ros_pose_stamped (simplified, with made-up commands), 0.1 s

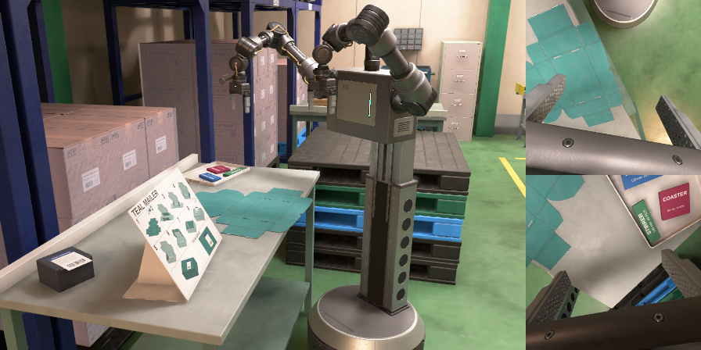R 368 -516 1208, 0 0 -100, 0 -100 0, 110. L 317 -9 1266, 0 0 -100, 0 100 0, 110. Base. Camera 1599 1407 1589, -55 -78 -30, -81 58 -1
right_pose: {position: {x: 0.3676, y: -0.5157, z: 1.2079}, orientation: {x: -1.000, y: 0.000, z: 0.000, w: 0.001}}
right_gripper: {position: 0.1100}
left_pose: {position: {x: 0.3167, y: -0.0092, z: 1.2663}, orientation: {x: 0.000, y: -1.000, z: 0.000, w: 0.001}}
left_gripper: {position: 0.1100}
base: {forward: 0.0000, left: 0.0000, turn_left: 0.000}

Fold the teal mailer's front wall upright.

right_pose: {position: {x: 0.3673, y: -0.5156, z: 1.2080}, orientation: {x: -1.000, y: 0.000, z: 0.000, w: 0.000}}
left_pose: {position: {x: 0.3164, y: -0.0089, z: 1.2664}, orientation: {x: 0.001, y: -1.000, z: 0.000, w: 0.001}}
base: {forward: 0.0068, left: -0.0003, turn_left: -0.115}
